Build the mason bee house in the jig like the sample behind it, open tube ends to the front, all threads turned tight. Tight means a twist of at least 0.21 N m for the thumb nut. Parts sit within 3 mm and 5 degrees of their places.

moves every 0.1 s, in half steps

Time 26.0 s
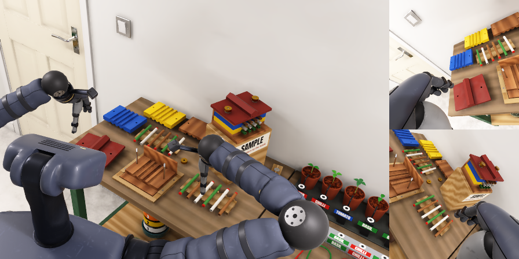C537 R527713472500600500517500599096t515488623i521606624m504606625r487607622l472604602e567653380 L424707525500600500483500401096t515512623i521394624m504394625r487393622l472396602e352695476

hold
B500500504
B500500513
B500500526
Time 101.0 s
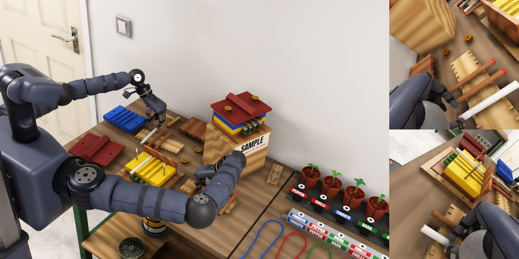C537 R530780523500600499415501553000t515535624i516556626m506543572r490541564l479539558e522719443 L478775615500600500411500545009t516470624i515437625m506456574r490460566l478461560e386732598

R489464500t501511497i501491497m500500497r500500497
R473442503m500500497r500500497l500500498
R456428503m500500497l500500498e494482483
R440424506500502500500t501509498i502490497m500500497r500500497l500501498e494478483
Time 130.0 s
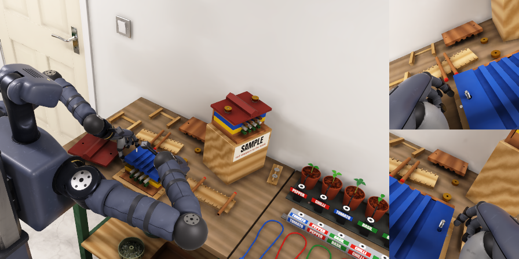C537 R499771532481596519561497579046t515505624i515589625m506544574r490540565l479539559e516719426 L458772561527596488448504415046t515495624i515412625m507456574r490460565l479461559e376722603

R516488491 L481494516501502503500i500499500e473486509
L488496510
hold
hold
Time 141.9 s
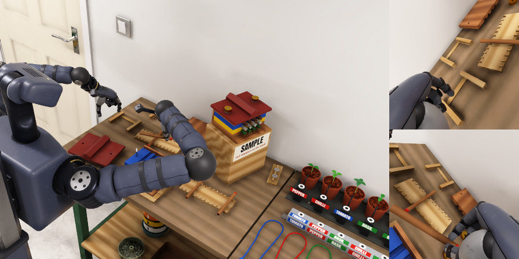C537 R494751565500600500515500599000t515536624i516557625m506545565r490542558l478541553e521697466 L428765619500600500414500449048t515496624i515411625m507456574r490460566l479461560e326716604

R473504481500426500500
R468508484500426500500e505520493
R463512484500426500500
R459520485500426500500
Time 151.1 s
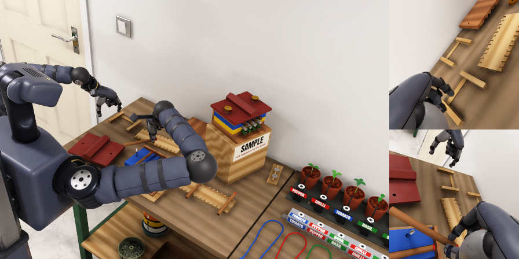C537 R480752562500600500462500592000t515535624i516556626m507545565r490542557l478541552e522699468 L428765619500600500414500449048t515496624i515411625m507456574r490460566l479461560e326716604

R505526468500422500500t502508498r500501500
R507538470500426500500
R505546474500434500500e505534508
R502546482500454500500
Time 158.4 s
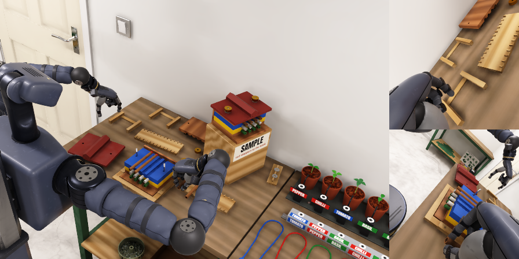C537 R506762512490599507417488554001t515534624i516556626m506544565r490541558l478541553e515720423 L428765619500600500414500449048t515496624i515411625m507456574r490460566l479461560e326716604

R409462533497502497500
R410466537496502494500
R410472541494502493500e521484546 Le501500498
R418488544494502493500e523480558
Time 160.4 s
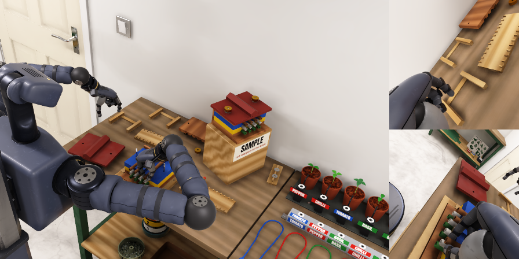C537 R477770529501600501418501557001t515534624i516557626m506545565r490542558l478542552e522718442 L428765619500600500414500449048t515496624i515411625m507456574r490460566l479461560e326716604

R500502500t500499500i500500499
Rt500497500i500501499
Rt500496499i500503499
Rt500497500
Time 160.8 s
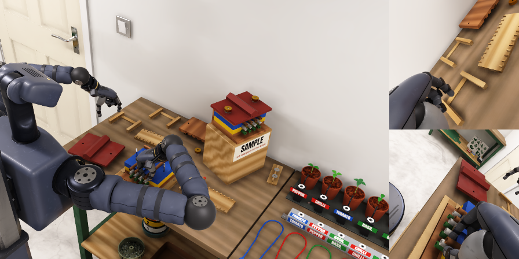C537 R477770529501600501418501557006t515531624i516559625m506545565r490542558l478542552e522718442 L428765619500600500414500449048t515496624i515411625m507456574r490460566l479461560e326716604

Rt500499500
Rt500501500i499503500m500500502r500500502l500500502
Rm500501504
Rt500501500m500499506r500498506l501498503
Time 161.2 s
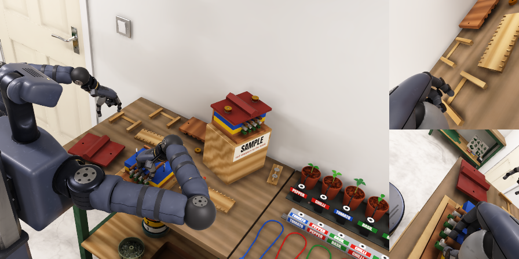C537 R477770529501600501418501557007t515531624i515562625m506545568r490542559l478541554e522718442 L428765619500600500414500449048t515496624i515411625m507456574r490460566l479461560e326716604

R500496500m500500504l500499503
R503480499r500499505l500500503
R509464499m500500502r500500502l500500502
R532452499r500500502l500500502
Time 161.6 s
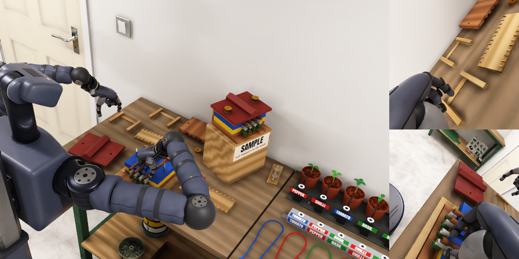C537 R479765528501600501418501557007t515531624i515563625m507544571r490540565l478540557e522718441 L428765619500600500414500449048t515496624i515411625m507456574r490460566l479461560e326716604

R558448500499498502500t500498500i500501500m500500502
R582462498m500500502
R599484498497498501500l501499501
R608498497498496499500l501499501
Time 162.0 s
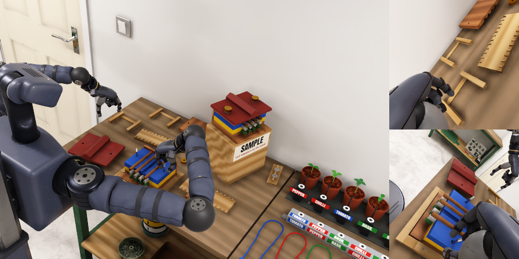C537 R497759528500600501417500556009t515530624i515564625m507544573r490540566l479540559e521717439 L428765619500600500414500449048t515496624i515411625m507456574r490460566l479461560e326716604

R608506497m500499501e500496504
R603518498498498499500
R597532497498498499500
R575554498
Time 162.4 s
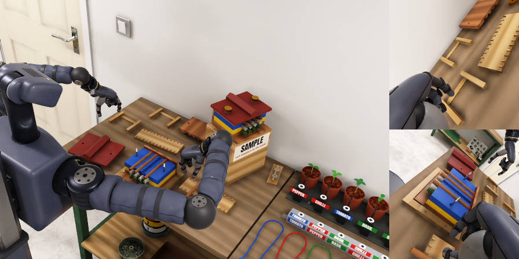C537 R519764528500600500416500554009t515530624i515564625m507543574r490540566l479539559e522717442 L428765619500600500414500449048t515496624i515411625m507456574r490460566l479461560e326716604

R552566498500498500500
R526558499
R509540499
R500520500499500497500
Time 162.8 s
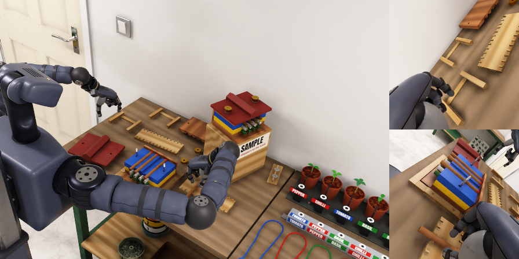C537 R524775528500600500415500553009t515530624i515564625m507543574r490540566l479539559e523720444 L428765619500600500414500449048t515496624i515411625m507456574r490460566l479461560e326716604

hold
hold
R500500500
R500502500
R496506500
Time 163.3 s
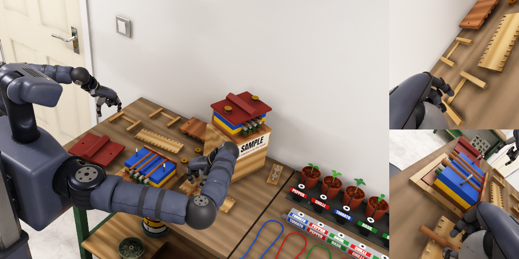C537 R524775528500600499415501553009t515530624i515564625m507543574r490540566l479539559e523720444 L428765619500600500414500449048t515496624i515411625m507456574r490460566l479461560e326716604

R492512504502502501500
R494518504
R495522502
R497520501
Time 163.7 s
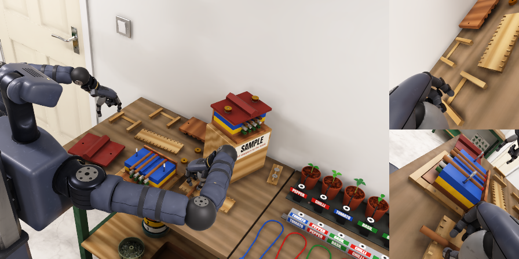C537 R522779528500600500416500554009t515530624i515564625m507543574r490540566l479539559e523721444 L428765619500600500414500449048t515496624i515411625m507456574r490460566l479461560e326716604

R500514500
R500506500
hold
hold
Rt500504500i500496500
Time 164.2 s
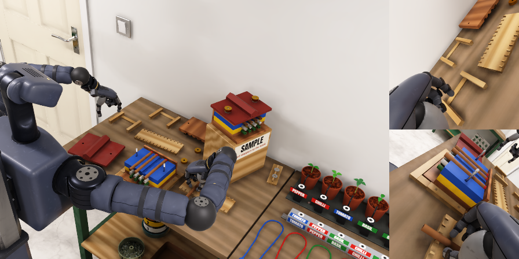C537 R522781528500600500416500554009t515530624i515564625m507543574r490540566l479539559e523722444 L428765619500600500414500449048t515496624i515411625m507456574r490460566l479461560e326716604

hold
Rt500504500i500495500
Rt500504500i501495500
Ri501495500
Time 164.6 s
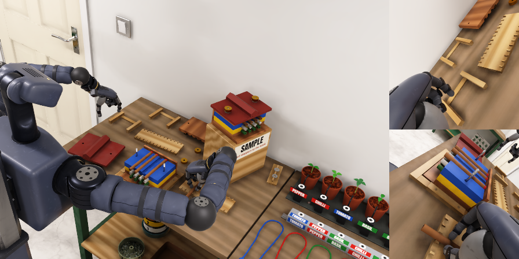C537 R522781528500600500416500554002t515534624i516558626m507543574r490540566l479539559e523722444 L428765619500600500414500449048t515496624i515411625m507456574r490460566l479461560e326716604

Rt500504500i501495500
Rt500501500i500498500
Rt500505499i500495498m500500499r500500499l500500499
R500498500t501507498i501493497m500500497r500500497l500500497
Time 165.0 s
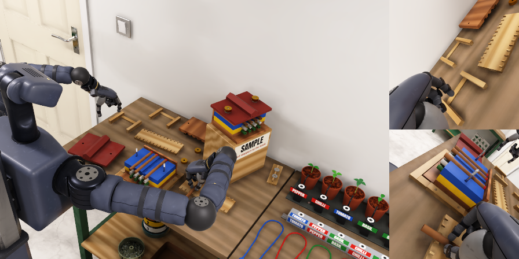C537 R522780528500600500416500554000t515535625i516556626m507543574r490540566l479539559e523722444 L428765619500600500414500449048t515496624i515411625m507456574r490460566l479461560e326716604

R493484502t501509497i502492497
R482464504i501493498m500500497r500500497e499486497 Le498500499
R465442508t500504499m500500497r500500497l501501498e499478497
R450424514i500496499m500500497r500500497l501501498
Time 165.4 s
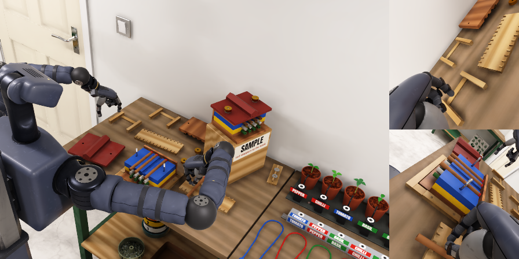C537 R519773529500600500416500554000t516540623i517552624m507543570r490540562l479540556e522719443 L428765619500600500414500449048t515496624i515411625m507456574r490460566l479461560e326716604

R441418516500502500500t500499501i500501501m499500504r500500504l500499504
R458448510t500502501i500499501
hold
Rt500504500
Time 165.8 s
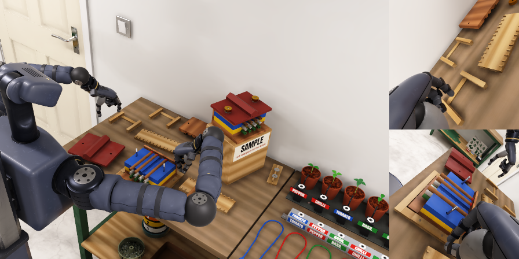C537 R510762531501600500416500555000t515539625i516552626m506543574r491540566l479539560e522717443 L428765619500600500414500449048t515496624i515411625m507456574r490460566l479461560e326716604

R502500501500500500500t500504499i501495499
R508502501t500502499i500498499
R519504501499500502500t500496499i499504500
R537518503497498503500t500491500i499511500
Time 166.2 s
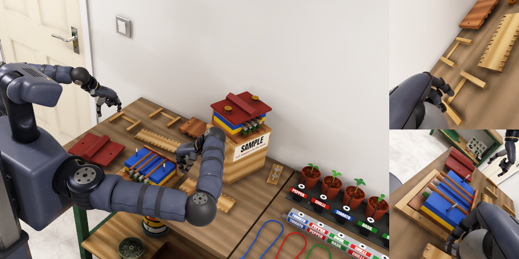C537 R512763532500600500416500555000t515539624i516552626m506543574r490540566l479539560e523717444 L428765619500600500414500449048t515496624i515411625m507456574r490460566l479461560e326716604

R552530504497498503500t500491500i499512500
R556540504495498502500t500493500i499508500
R552542504i499504500
R535540502497498501500
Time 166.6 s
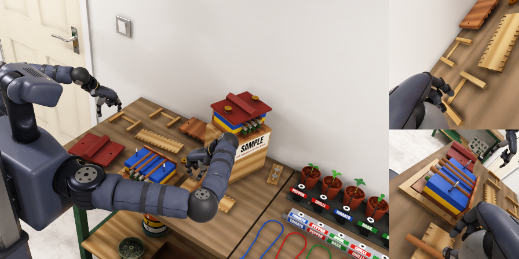C537 R523770532498600497416500554008t515530624i515563625m506544574r490540566l479539560e524719449 L429765619500600500414500449048t515496624i515411625m507456574r490460566l479461560e326716604

R517532500
R506518500
hold
hold
